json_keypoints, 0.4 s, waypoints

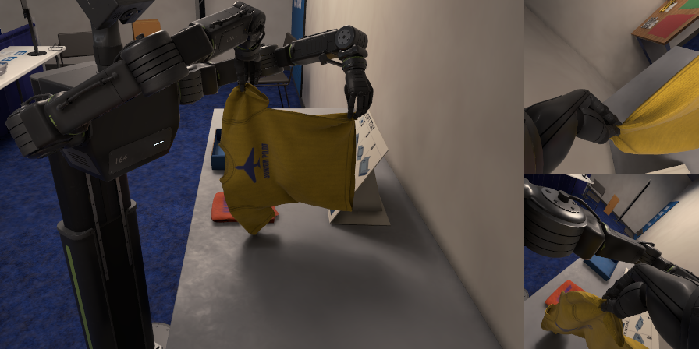R 235 261 467, 0 0 -100, -59 80 0, 0, tips 13 32 105, 18 43 106, 4 41 105, -11 38 102, -23 40 92. L 469 437 387, 0 0 -100, -68 73 0, 0, tips 11 -34 104, 18 -40 105, 3 -42 106, -10 -38 102, -24 -40 92. Base. Camera 939 -651 808, -51 73 -46, 82 58 1
{"right": {"points": [235.2, 261.6, 587.1, 241.4, 253.1, 467.2, 229.6, 269.2, 467.1], "thumb": [12.8, 31.6, 105.0], "index": [17.8, 42.6, 105.6], "middle": [4.2, 41.3, 105.3], "ring": [-11.0, 38.3, 102.5], "little": [-22.9, 39.6, 92.0]}, "left": {"points": [469.4, 437.5, 506.8, 462.6, 444.7, 386.8, 476.3, 430.1, 386.8], "thumb": [11.3, -34.5, 103.9], "index": [18.4, -40.4, 105.0], "middle": [2.6, -41.6, 105.8], "ring": [-10.4, -38.0, 102.0], "little": [-23.6, -40.0, 92.0]}, "base": [0.0, 0.0, 0.000]}

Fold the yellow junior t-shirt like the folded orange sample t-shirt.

{"right": {"points": [245.9, 240.4, 570.6, 252.7, 232.2, 450.7, 240.7, 248.2, 450.6], "thumb": [18.6, 71.1, 80.4], "index": [15.3, 20.2, 93.5], "middle": [4.4, 31.0, 99.3], "ring": [-10.9, 39.1, 102.4], "little": [-22.9, 40.3, 92.0]}, "left": {"points": [484.8, 419.0, 490.3, 477.5, 426.1, 370.3, 491.4, 411.1, 370.3], "thumb": [18.4, -69.9, 81.2], "index": [14.7, -18.6, 92.6], "middle": [4.8, -28.5, 98.3], "ring": [-10.3, -37.7, 101.7]}, "base": [0.1, 0.0, 0.000]}
